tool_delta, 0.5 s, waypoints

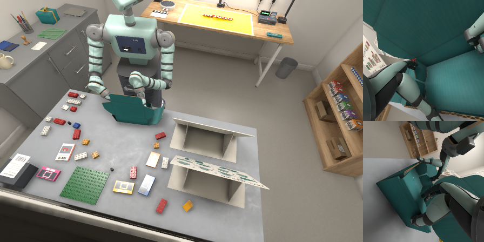R -353 877 682, 13 90 -42, 98 -18 -9, 51, tips 13 8 104, 17 72 106, 3 70 105. L -200 883 707, 1 100 -2, -47 3 88, 81, tips 13 32 89, 18 -110 89, 3 -110 90. Base. Camera 1741, 6 82 57, 100 -7 0

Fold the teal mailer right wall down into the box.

R498500499491521503473t501511500i500493499m500494500 L500499505498500500500t500499500i500500500m502502503 B500500500
